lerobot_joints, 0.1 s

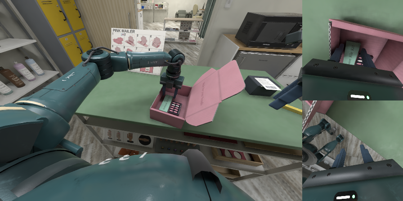R joints 111 55 -88 104 -68 101 -6, 419 -234 1084, -2 11 -99, 86 -51 -8, 45. L joints 89 20 -93 73 -90 86 50, 543 86 896, 0 0 -100, -5 -100 0, 53. Torso joints 356. Base. Head 21 46. Camera 105 29 1286, 65 25 -71, 36 -93 0
{"right_j1.pos": 111.5, "right_j2.pos": 55.0, "right_j3.pos": -87.8, "right_j4.pos": 104.2, "right_j5.pos": -67.7, "right_j6.pos": 101.5, "right_j7.pos": -5.8, "right_grip.pos": 41, "left_j1.pos": 88.8, "left_j2.pos": 19.7, "left_j3.pos": -93.1, "left_j4.pos": 73.1, "left_j5.pos": -90.0, "left_j6.pos": 86.2, "left_j7.pos": 50.4, "left_grip.pos": 48, "t1.pos": 356.0, "forward.pos": 0.0, "left.pos": 0.0, "turn_left.pos": 0.0, "pan.pos": 21.1, "tilt.pos": 45.6}

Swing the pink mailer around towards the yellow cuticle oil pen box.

{"right_j1.pos": 113.4, "right_j2.pos": 50.8, "right_j3.pos": -86.1, "right_j4.pos": 112.3, "right_j5.pos": -64.3, "right_j6.pos": 102.6, "right_j7.pos": 1.8, "right_grip.pos": 41, "left_j1.pos": 92.0, "left_j2.pos": 19.9, "left_j3.pos": -91.4, "left_j4.pos": 73.3, "left_j5.pos": -87.9, "left_j6.pos": 89.7, "left_j7.pos": 50.4, "left_grip.pos": 48, "t1.pos": 356.1, "forward.pos": 0.0, "left.pos": -0.2, "turn_left.pos": 0.0, "pan.pos": 21.1, "tilt.pos": 45.6}
